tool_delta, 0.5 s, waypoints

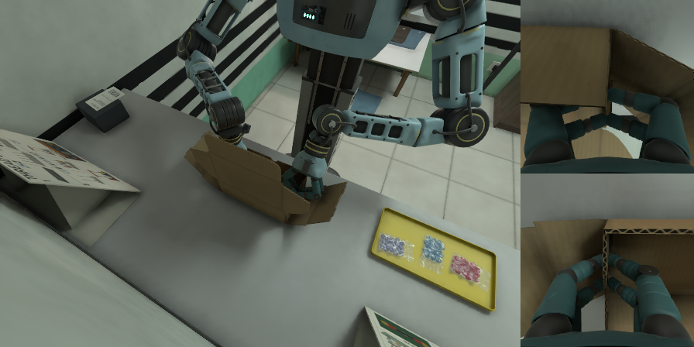R -86 626 444, -3 100 -5, 87 0 -50, 0, tips 18 -6 130, 19 6 130, -19 7 127, -19 -7 127. L 94 600 335, -29 82 -49, 86 0 -50, 0, tips 19 6 108, 19 -9 108, -19 -6 107, -19 6 107. Base. Camera 653, -1 82 57, 100 1 0

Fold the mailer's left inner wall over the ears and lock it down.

R500500504500500500500t500520488i500469478m500479487r500520488 L468504447519527494557t500530510i500470511m500470511r500529510 B500500500
